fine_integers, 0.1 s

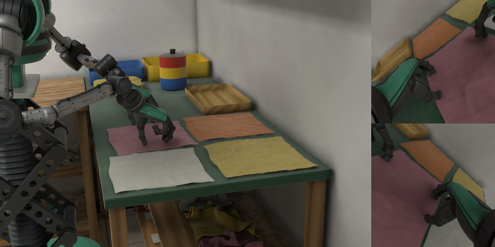R 409 -202 26, 0 10 -100, 98 20 2, 50, tips 15 14 124, 24 79 126, 6 79 125, -10 40 66, -22 39 59. L 398 -6 30, 2 -10 -99, -100 5 -3, 50, tips 15 -14 124, 24 -79 125, 6 -79 125, -10 -40 66, -21 -39 60. Base. Camera 227 -1599 533, 19 93 -31, 98 -21 -4
40941,-20243,2604,-19508,-23791,-1143,5023,1504,1425,12430,2378,7948,12557,630,7947,12540,-1035,3970,6597,-2164,3892,5931,39784,-642,2991,21273,-22370,1342,4980,1502,-1450,12413,2397,-7942,12511,622,-7918,12497,-995,-4022,6580,-2149,-3898,5966,0,0,0

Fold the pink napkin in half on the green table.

40965,-20242,1772,-19634,-23738,-1248,4960,1523,1445,12432,2380,7920,12556,600,7905,12536,-1044,3975,6568,-2152,3867,5958,39665,-592,2160,21280,-22369,1352,4969,1514,-1477,12413,2395,-7960,12513,618,-7924,12493,-1005,-4040,6558,-2120,-3901,5981,5,2,1
